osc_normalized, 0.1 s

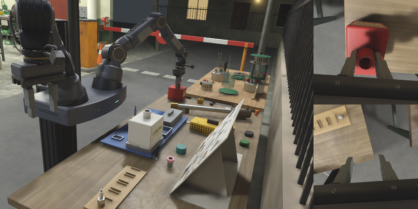R 351 -538 337, 0 0 -100, -17 -99 0, 48. L 275 685 107, -1 0 -100, 1 -100 0, 34. Base. Camera 849 -965 592, -38 86 -35, 90 43 7

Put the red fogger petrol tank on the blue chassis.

[0.000, 0.000, 0.000, 0.000, 0.000, 0.000, 0.13, 0.013, -0.058, 0.116, 0.000, 0.000, 0.000, 0.55, 0.000, 0.000, 0.000]
